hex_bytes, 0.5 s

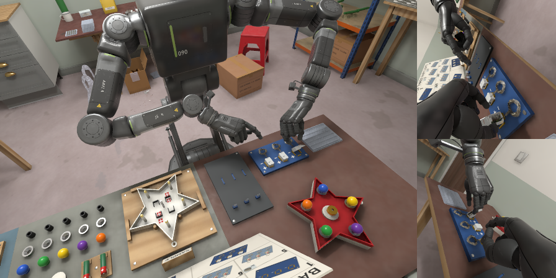R 79 576 507, 38 91 -15, 85 -41 -32, 0, tips 33 78 94, 28 110 121, 5 40 64, -10 38 59, -22 37 54. L 263 582 511, 19 85 -48, 93 0 38, 17, tips 15 -24 124, 15 -69 125, 6 -44 74, -10 -40 66, -21 -39 60. Base. Camera 1420, -6 74 67, 100 8 0

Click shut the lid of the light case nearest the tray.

800800800800800800FFF8008008008008008008008008008008008008008008008078029037F47E8807D32800800800800800800800800800800800800800800800800800800
